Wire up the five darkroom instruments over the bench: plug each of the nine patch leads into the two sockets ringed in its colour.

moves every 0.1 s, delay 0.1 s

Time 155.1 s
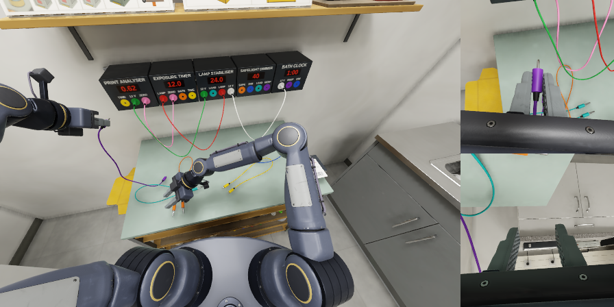C550 R434655312428561468540500408042e546582329 L399575348502571570600500497012e421538232 E500550

L500462506500498500500
L500466503
L500468502501499500500
L500469501
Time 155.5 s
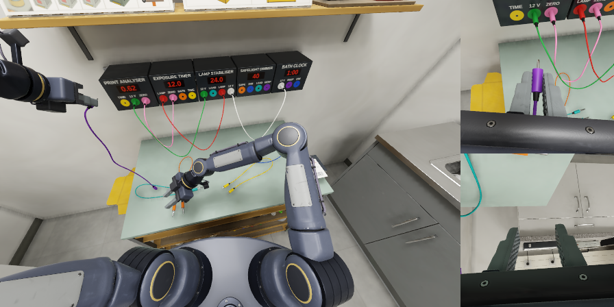C550 R434655312428561468540500408042e546582329 L398561350501571570600500499012e421537236 E500550

L501468501
L501468501500499500500
L501469500
L501474500
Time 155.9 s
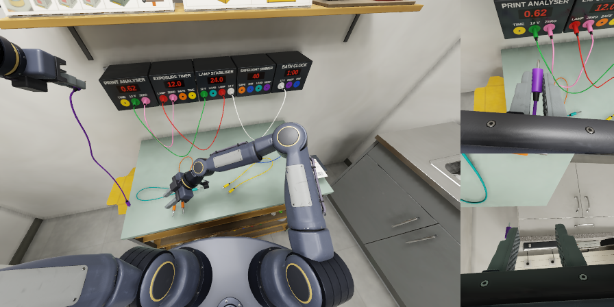C550 R434655312428561468540500408042e546582329 L398548351500571570600500500012e422536241 E500550

L501479500
L502488500
hold
hold
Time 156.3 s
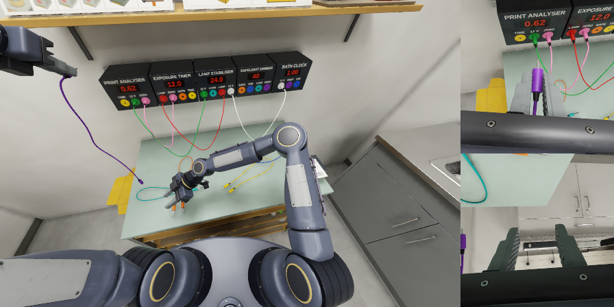C550 R434655312428561468540500408042e546582329 L398542351500571570600500500012e422536244 E500550

L501499498
hold
hold
hold
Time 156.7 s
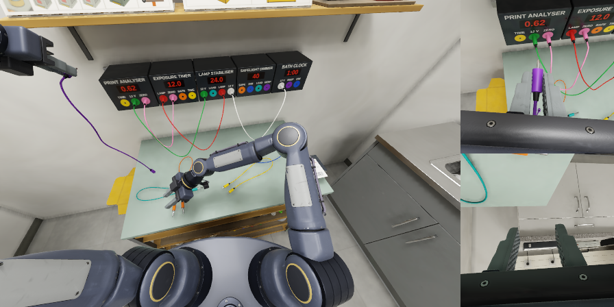C550 R434655312428561468540500408042e546582329 L398542351500571571600500500012e422536244 E500550

L502499498
hold
hold
hold
